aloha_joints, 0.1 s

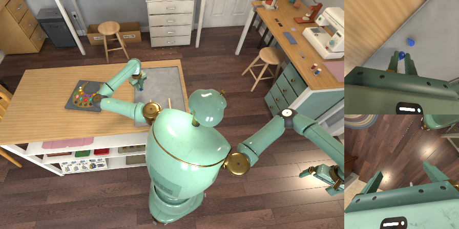R joints 129 13 62 108 15 132 3, 258 -565 193, 0 0 -100, 0 100 0, 110. L joints 115 113 -80 124 143 -128 -47, 323 511 62, 2 -1 -100, 97 -24 3, 18. Torso joints 147. Base. Camera -243 -139 1009, 45 30 -84, 56 -83 0
[1.998, 1.978, -1.398, 2.164, 2.493, -2.235, -0.822, 0.16, 2.246, 0.221, 1.086, 1.890, 0.267, 2.298, 0.047, 1.00, 0.147, 0.000, 0.000, 0.000]

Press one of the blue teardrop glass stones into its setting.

[1.957, 2.115, -1.369, 2.138, 2.482, -2.224, -0.686, 0.08, 2.244, 0.221, 1.086, 1.891, 0.268, 2.298, 0.047, 1.00, 0.148, 0.000, 0.000, 0.000]
